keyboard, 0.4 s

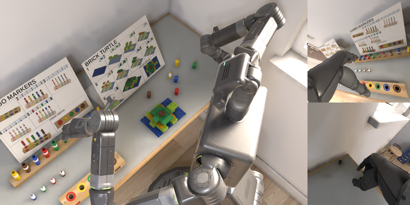R 414 1364 1100, 9 96 27, 95 0 -31, 15, tips 15 26 125, 15 68 125, 6 43 74, -10 40 66, -21 39 60. L -212 1119 556, 0 100 0, 95 0 -32, 96, tips 15 12 123, 21 -106 124, 4 -106 125, -13 -107 122, -28 -104 102. Base. Camera 1455, 3 85 53, 100 -4 0

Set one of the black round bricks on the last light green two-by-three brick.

R> d62 f24 w52 i2 q3 L> d1 r1
